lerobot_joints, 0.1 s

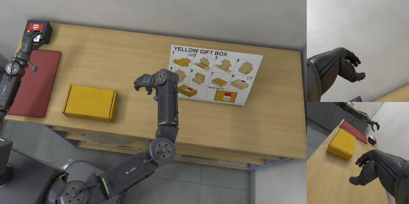R joints 75 40 -75 64 114 -77 -69, 580 -204 203, -6 2 -100, 3 100 2, 40, tips 12 13 104, 17 65 105, 4 66 105, -10 66 102, -23 68 92. L joints 10 25 6 87 -74 7 111, 636 368 210, 88 -13 -46, -48 -17 -86, 27, tips 13 -20 104, 17 -60 105, 4 -59 105, -10 -60 102, -23 -62 92. Torso joints 840. Base. Camera 164 -430 1303, 33 14 -93, 40 -92 0
{"right_j1.pos": 74.6, "right_j2.pos": 40.2, "right_j3.pos": -75.1, "right_j4.pos": 64.4, "right_j5.pos": 113.7, "right_j6.pos": -76.7, "right_j7.pos": -69.0, "right_grip.pos": 50, "right_thumb_x.pos": 12.5, "right_thumb_y.pos": 12.8, "right_thumb_z.pos": 104.5, "right_index_x.pos": 17.5, "right_index_y.pos": 65.5, "right_index_z.pos": 105.3, "right_middle_x.pos": 3.6, "right_middle_y.pos": 65.8, "right_middle_z.pos": 105.1, "right_ring_x.pos": -10.5, "right_ring_y.pos": 66.2, "right_ring_z.pos": 102.3, "right_little_x.pos": -23.4, "right_little_y.pos": 68.0, "right_little_z.pos": 91.8, "left_j1.pos": 9.6, "left_j2.pos": 25.2, "left_j3.pos": 6.5, "left_j4.pos": 87.4, "left_j5.pos": -73.7, "left_j6.pos": 7.4, "left_j7.pos": 111.4, "left_grip.pos": 34, "left_thumb_x.pos": 12.7, "left_thumb_y.pos": -19.6, "left_thumb_z.pos": 104.2, "left_index_x.pos": 17.4, "left_index_y.pos": -59.8, "left_index_z.pos": 105.2, "left_middle_x.pos": 3.7, "left_middle_y.pos": -59.1, "left_middle_z.pos": 105.3, "left_ring_x.pos": -10.4, "left_ring_y.pos": -60.1, "left_ring_z.pos": 102.5, "left_little_x.pos": -23.4, "left_little_y.pos": -61.7, "left_little_z.pos": 91.7, "t1.pos": 840.3, "forward.pos": 0.0, "left.pos": 0.0, "turn_left.pos": 0.0}

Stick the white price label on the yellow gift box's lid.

{"right_j1.pos": 74.5, "right_j2.pos": 40.2, "right_j3.pos": -75.0, "right_j4.pos": 63.7, "right_j5.pos": 113.9, "right_j6.pos": -76.9, "right_j7.pos": -69.7, "right_grip.pos": 50, "right_thumb_x.pos": 12.6, "right_thumb_y.pos": 12.7, "right_thumb_z.pos": 104.5, "right_index_x.pos": 17.5, "right_index_y.pos": 65.6, "right_index_z.pos": 105.3, "right_middle_x.pos": 2.8, "right_middle_y.pos": 65.3, "right_middle_z.pos": 105.1, "right_ring_x.pos": -10.5, "right_ring_y.pos": 66.0, "right_ring_z.pos": 102.3, "right_little_x.pos": -23.4, "right_little_y.pos": 67.9, "right_little_z.pos": 91.8, "left_j1.pos": 9.7, "left_j2.pos": 25.4, "left_j3.pos": 5.8, "left_j4.pos": 87.5, "left_j5.pos": -74.0, "left_j6.pos": 6.8, "left_j7.pos": 111.7, "left_grip.pos": 33, "left_thumb_x.pos": 12.6, "left_thumb_y.pos": -19.5, "left_thumb_z.pos": 104.7, "left_index_x.pos": 17.4, "left_index_y.pos": -59.9, "left_index_z.pos": 105.2, "left_middle_x.pos": 3.7, "left_middle_y.pos": -59.2, "left_middle_z.pos": 105.4, "left_ring_x.pos": -10.4, "left_ring_y.pos": -60.0, "left_ring_z.pos": 102.5, "left_little_x.pos": -23.3, "left_little_y.pos": -61.6, "left_little_z.pos": 91.7, "t1.pos": 840.3, "forward.pos": -12.7, "left.pos": 49.9, "turn_left.pos": -0.1}
